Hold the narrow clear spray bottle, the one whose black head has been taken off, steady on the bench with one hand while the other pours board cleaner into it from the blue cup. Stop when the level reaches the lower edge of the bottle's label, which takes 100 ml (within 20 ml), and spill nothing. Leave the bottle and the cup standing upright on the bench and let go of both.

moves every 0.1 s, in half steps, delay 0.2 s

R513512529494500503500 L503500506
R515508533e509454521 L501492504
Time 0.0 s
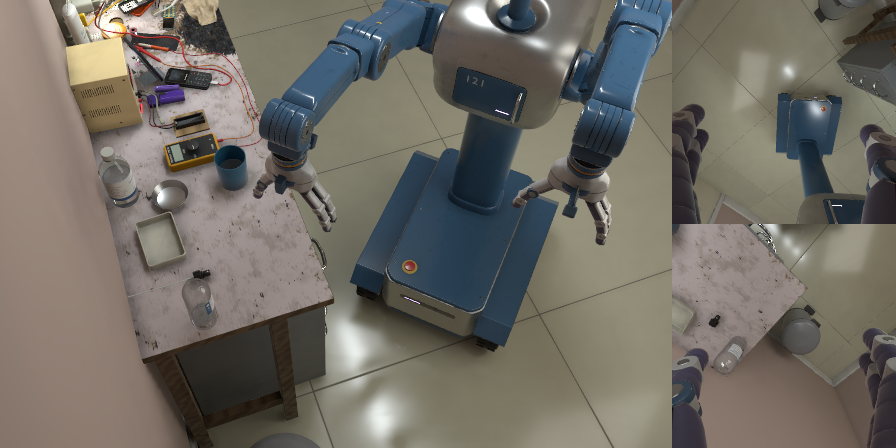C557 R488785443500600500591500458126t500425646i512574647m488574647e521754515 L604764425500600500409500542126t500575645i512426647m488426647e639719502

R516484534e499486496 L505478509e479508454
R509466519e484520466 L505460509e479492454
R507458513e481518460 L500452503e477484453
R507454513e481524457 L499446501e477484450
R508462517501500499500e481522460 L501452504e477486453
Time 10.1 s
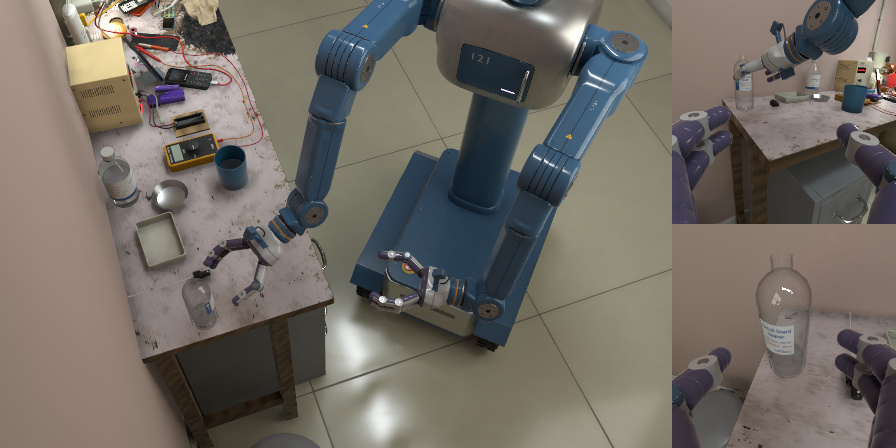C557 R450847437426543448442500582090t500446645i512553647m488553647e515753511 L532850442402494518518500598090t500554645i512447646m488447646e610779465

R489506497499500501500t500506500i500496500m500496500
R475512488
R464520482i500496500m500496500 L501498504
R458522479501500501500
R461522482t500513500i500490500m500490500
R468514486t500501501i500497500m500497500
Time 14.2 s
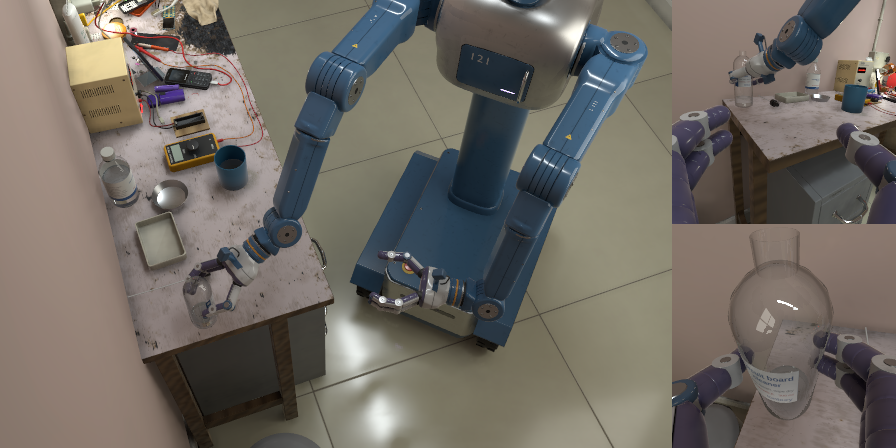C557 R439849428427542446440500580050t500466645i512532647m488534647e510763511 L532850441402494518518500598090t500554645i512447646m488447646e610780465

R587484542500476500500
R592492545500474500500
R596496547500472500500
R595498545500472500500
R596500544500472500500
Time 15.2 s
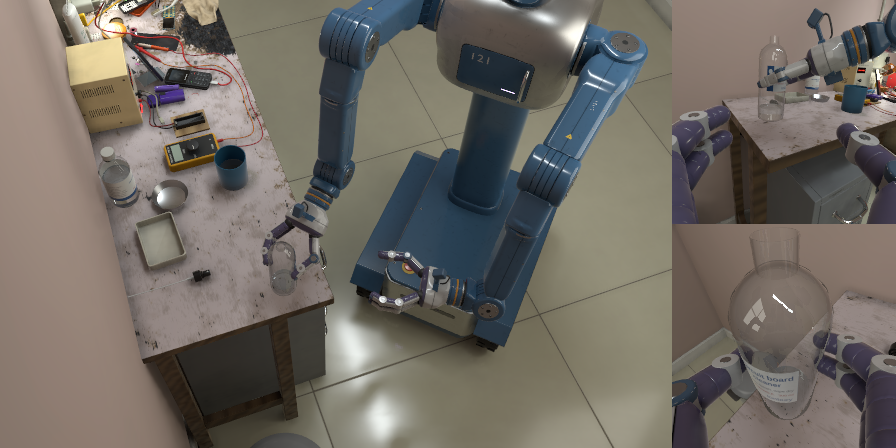C557 R484847447457542420412500547050t500466645i512532647m488534647e517742514 L532850442402494518518500598090t500554645i512447646m488447646e610780465

R528534512
R511530506
R504522504
R501510504
hold
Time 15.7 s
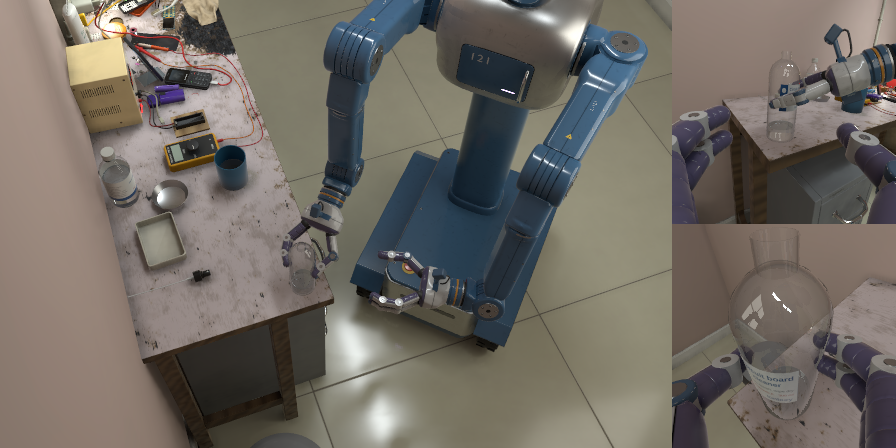C557 R490854449462542418409500542050t500466645i512532647m488534647e518748511 L532850441402494518518500598090t500554645i512447646m488447646e610780465

hold
hold
R500502503t500513498i500490498m500490498
Rt500504500i500497500m500496500
Rt500499500i500501500m500501500
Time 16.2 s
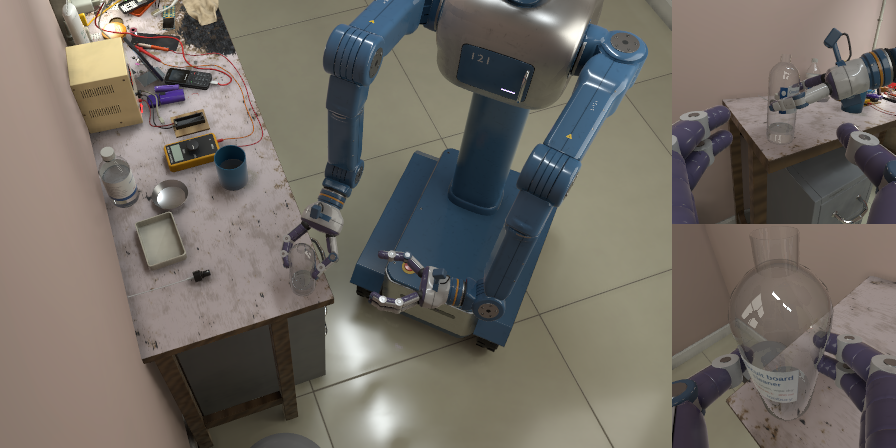C557 R490854449462542417409500542050t500466645i512532647m488534646e518749511 L532850442402494518518500598090t500554645i512447646m488447646e610780465

Rt500497500i500503500m500504500
Rt500496500i500505500m500505500
Rt500484500i500518500m500516500
Rt500476500i500526500m500524500
Ri500521500m500520500
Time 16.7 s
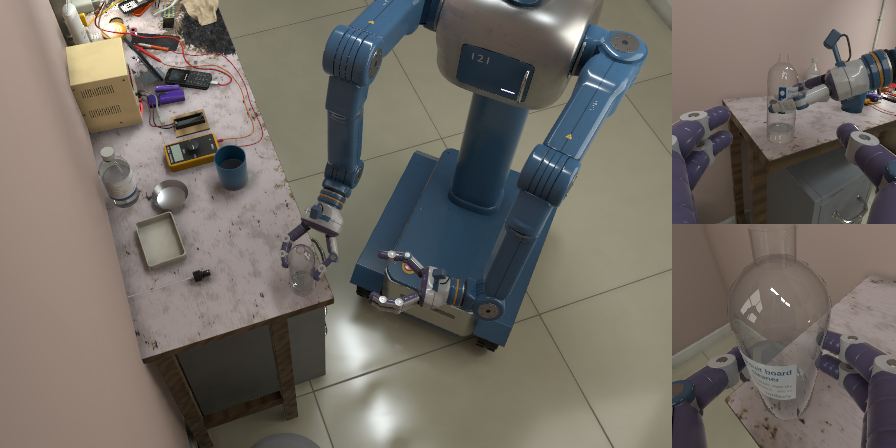C557 R490855449462542418409500542064t500459646i512539647m488540647e518749511 L532850442402494518518500598090t500554645i512447646m488447646e610780465

Ri500511499
hold
Rt500499500
hold
hold
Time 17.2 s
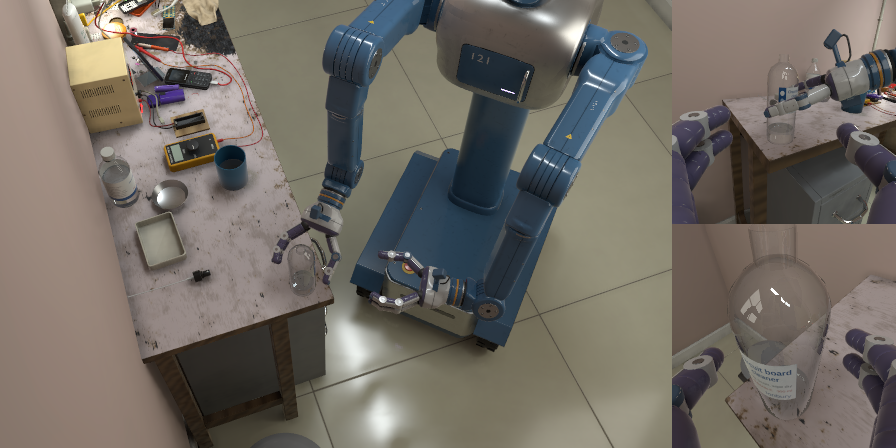C557 R490855449462542418409500542104t500439646i512560647m488560647e518749511 L532850442402494518518500598090t500554645i512447646m488447646e610780465

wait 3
R503498506
R507492513
R512486524
R517480539
R521474554
R518472574500506500500
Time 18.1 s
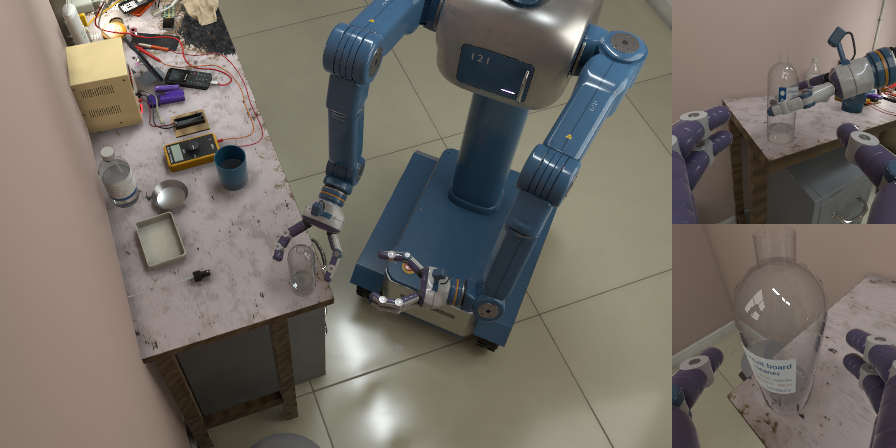C557 R492853453462542418409500542104t500439646i512560647m488560647e518746512 L532850441402494518518500598090t500554645i512447646m488447646e610780465

R512476588500514500500
R494486596500526500500
R480494596499534501500
R469502592499538501500
R465506585500538500500
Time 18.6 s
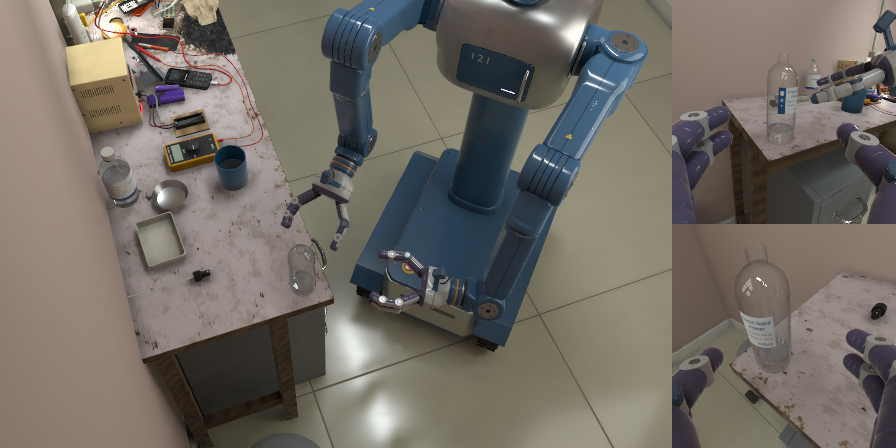C557 R493847473452542423415500553104t500439646i512560647m488560647e517742514 L532850442402494518518500598090t500554645i512447646m488447646e610780465

R462510582500538500500 L493496507
R461510581500540500500 L481496509
R458512578500540500500 L473494512
R457512574500540500500 L467494512
R458514572501540501500 L461494512
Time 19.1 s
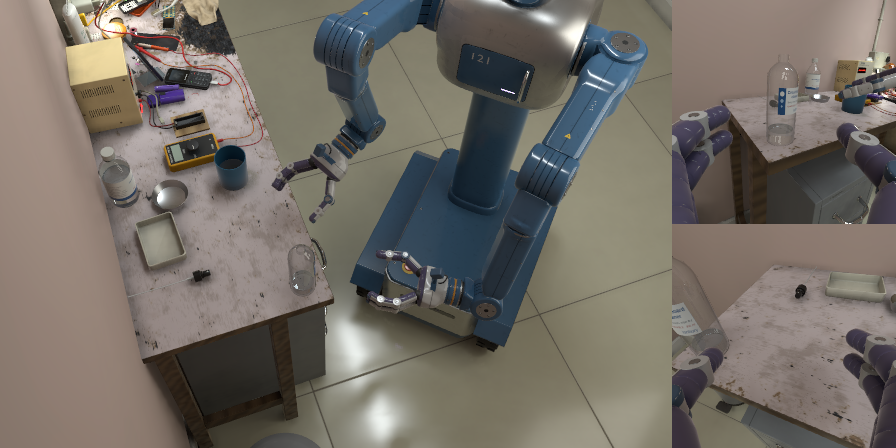C557 R483849494430542443437501578104t500439646i512560647m488560647e512747515 L530850442402494518518500598090t500554645i512447646m488447646e609780466

R457512571501540501500 L457494513
R457512571501538501500 L457492516
R457512571500536500500 L459492514
R458512567500534500500 L463494513
R460510560500530500500 L468494513
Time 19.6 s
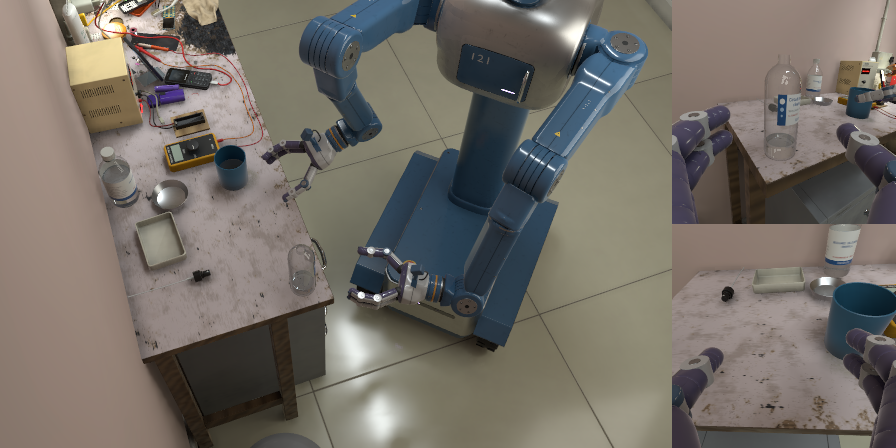C557 R472852512415542469466500594104t500439646i512560647m488560647e503751519 L519849444402494519519500598090t500554645i512447646m488447646e603782470

R465510550501526501500 L473492512
R466510540501522501500 L477492511
R468510527501514501500 L483494511
R473510515 L487494510
R483506508500502500500 L493496510
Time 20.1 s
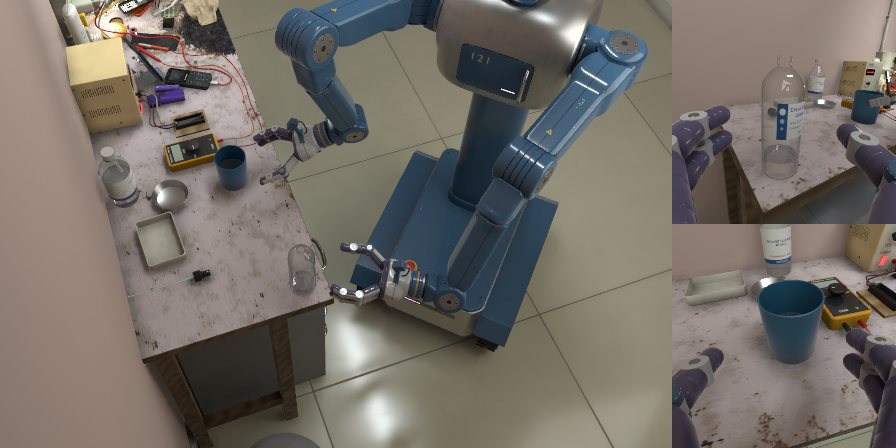C557 R462856525410542490489500599104t500439646i512560647m488560647e493754528 L511849445402494518518500598090t500554645i512447646m488447646e600785473

hold
L504494507
hold
L504494507500502500500
hold
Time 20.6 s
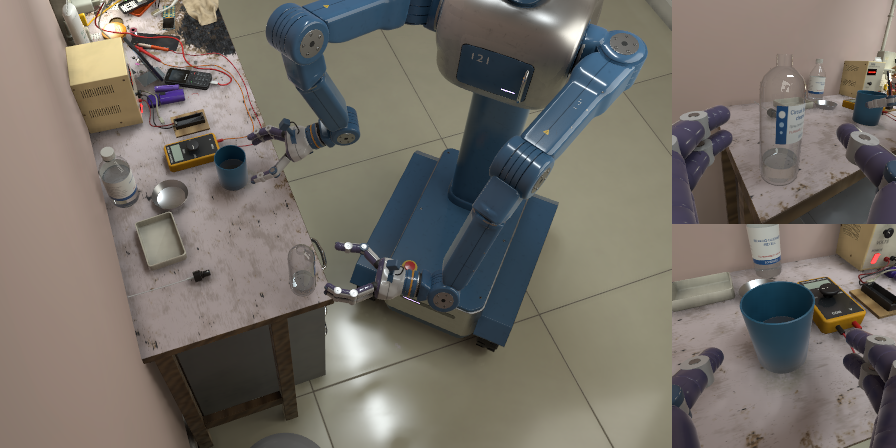C557 R460857526410542491490500600104t500439646i512560647m488560647e491754530 L509849446402494518518500598090t500554645i512447646m488447646e600785473

hold
R498498507
hold
hold
hold
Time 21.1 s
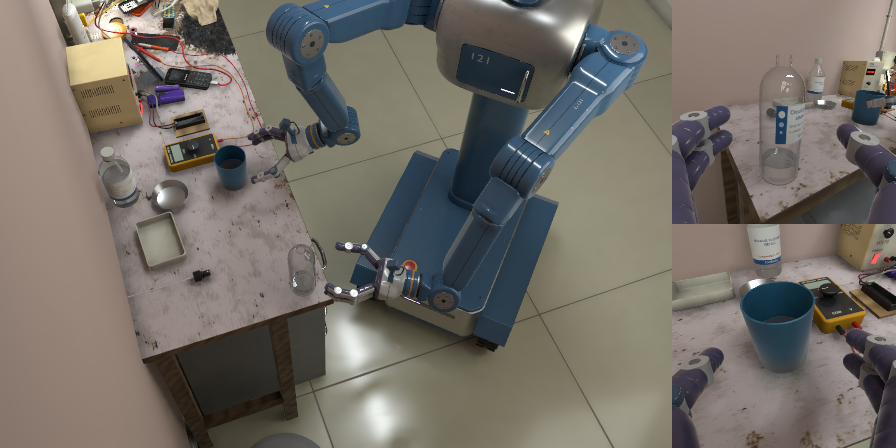C557 R459857526410543491490500600104t500439646i512560647m488560647e490754531 L509849446402495519519500598090t500554645i512447646m488447646e600785473

R487504498t500505500i500495500m500496500 L486492511500498500500t500493500i500506500m500506500
R473512492 L467492515500496500500
R461518493m500496500 L451490518501494501500i500506500m500506500
R453520494m500499500 L446490521t500498500
R453518497t500507501i500495501m500495501 L448488521
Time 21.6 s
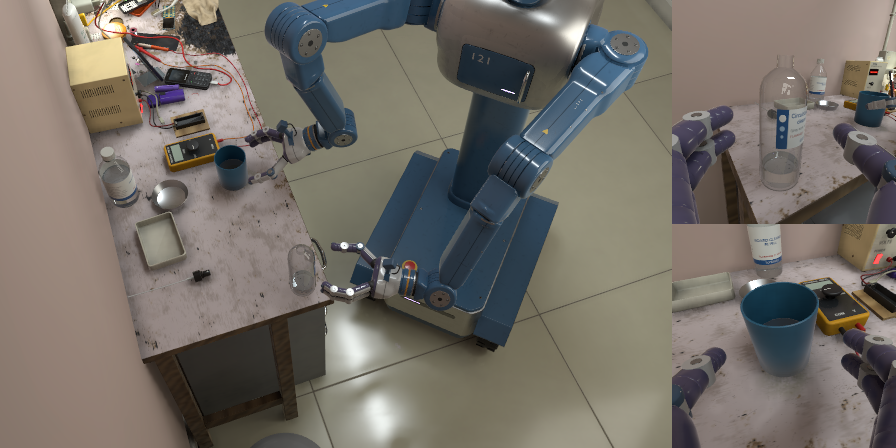C557 R456859524410542491490500600097t500443646i512556647m488557647e488756533 L504849446402495517517500599080t500549645i512452646m488452646e598787476

R460516499t500500501i500498500m500498500 L457488519t500503500
R472512502501500501500t500506500i500493500m500493500 L470490518t500498500i500505500m500505500
R479508504t500497499i500502499m500501499 L483490516t500499500i500500501m500500501
R487502504t500498499i500503500 L497488514i500499500m500499500
Li500498500m500498500
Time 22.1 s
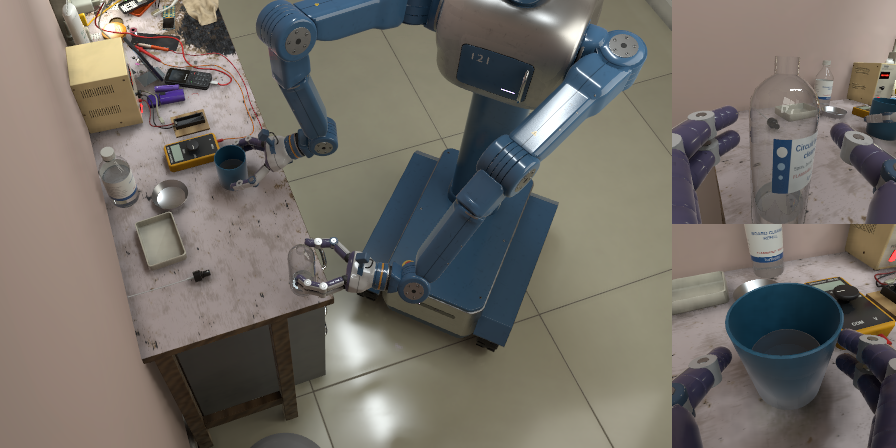C557 R446863523410542491490500600087t500447646i512551647m488552647e484759537 L491848449401494516516500599076t500548645i512456646m488456646e595794481

hold
hold
hold
Rt500507500i500496500m500494500 Lt500495500i500505500m500505500
hold
Ri500496500 Lt500495500i500505500m500505500
